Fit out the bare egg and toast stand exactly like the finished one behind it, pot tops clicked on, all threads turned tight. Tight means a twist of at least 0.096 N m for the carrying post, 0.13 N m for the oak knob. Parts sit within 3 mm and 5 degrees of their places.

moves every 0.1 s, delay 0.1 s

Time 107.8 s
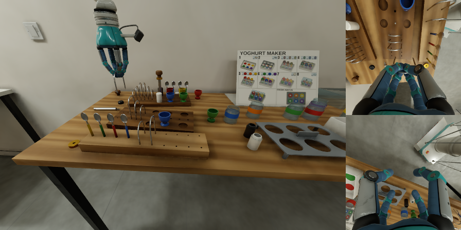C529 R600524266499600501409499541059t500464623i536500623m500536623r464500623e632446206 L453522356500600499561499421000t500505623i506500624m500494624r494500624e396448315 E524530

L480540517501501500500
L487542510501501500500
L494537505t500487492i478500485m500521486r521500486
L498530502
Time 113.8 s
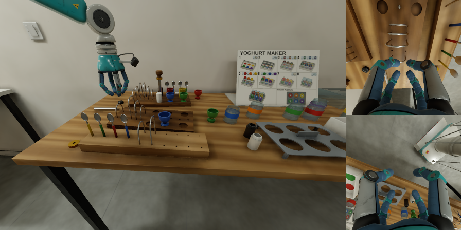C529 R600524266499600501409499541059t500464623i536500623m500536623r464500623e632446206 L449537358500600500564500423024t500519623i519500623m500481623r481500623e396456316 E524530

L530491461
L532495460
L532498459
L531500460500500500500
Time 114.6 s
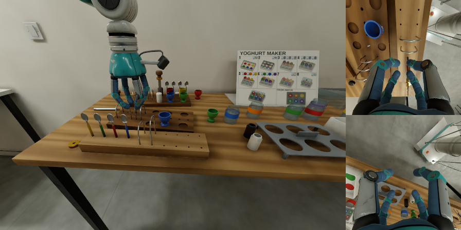C529 R600524266499600501409499541059t500464623i536500623m500536623r464500623e632446206 L474535325500600500564500423024t500519623i519500623m500481623r481500623e407451320 E524530

L505509491
L501509497
L500505499
hold
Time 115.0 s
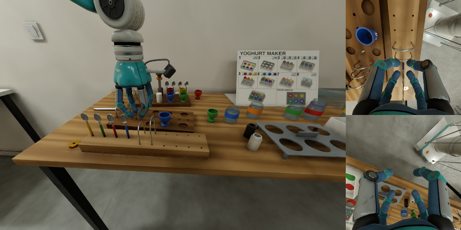C529 R600524266499600501409499541059t500464623i536500623m500536623r464500623e632446206 L477540321500600499565499424024t500519623i519500623m500481623r481500623e412453322 E524530

hold
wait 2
L499501500500500498500
L499504500500500495500
L498508499500500490500
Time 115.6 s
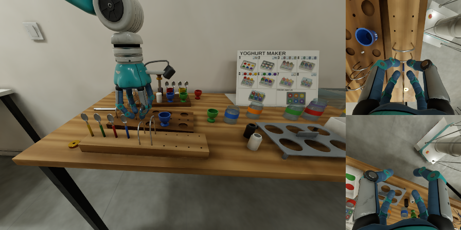C529 R600524266499600501409499541059t500464623i536500623m500536623r464500623e632446206 L477540322502600499564498424024t500519623i519500623m500481623r481500623e411453322 E524530

L498512499499500486500
L498516499499500490500
L499517499500500496500
L500514500
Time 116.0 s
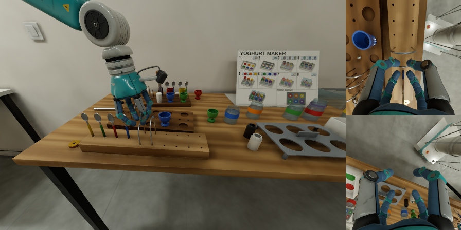C529 R600524266499600501409499541059t500464623i536500623m500536623r464500623e632446206 L477547322517599498563488424024t500519623i519500623m500481623r481500623e404458320 E524530

L500509500
L499504499
hold
hold
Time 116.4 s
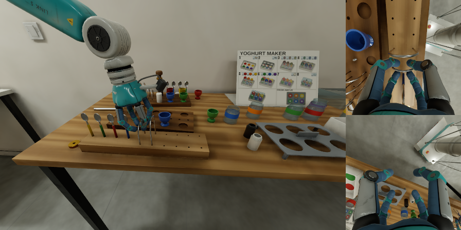C529 R600524266499600501409499541059t500464623i536500623m500536623r464500623e632446206 L476550322517599498563488424024t500519623i519500623m500481623r481500623e405461321 E524530

Lt500495500i496500500m500505500r504500500
Lt500494500r505500500
Lt500494500i495500500m500506500
Lt500494500i495500500m500506500r505500500
Lt500494500i495500500m500506500r505500500
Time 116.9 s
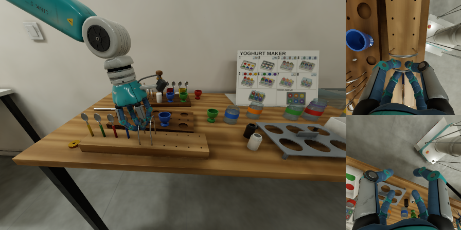C529 R600524266499600501409499541059t500464623i536500623m500536623r464500623e632446206 L476550322517599498563488424013t500513623i515500623m500486624r486500623e404461321 E524530

Lt500494500i495500500m500506500r505500500
Lt500494500i495500500m500506500r505500500
Lt500495500i495500500m500506500r506500500
Lt500496499i494500499m500506499r506500499
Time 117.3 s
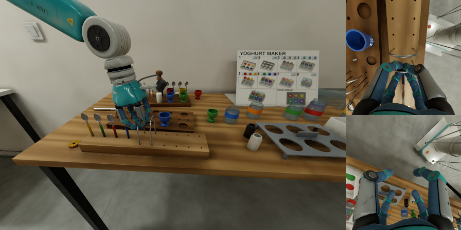C529 R600524266499600501409499541059t500464623i536500623m500536623r464500623e632446206 L476550322517599499563488424001t500506624i510500624m500492624r490500624e404461321 E524530

Li493500499r507500499
Lt500492496i490500495m500511494r510500495
Lt500482489i477500484m500524483r523500484
Lt500474481i467500471m500534470r534500471
Lt500473479i466500469m500536467r535500469
L500496499r533500470
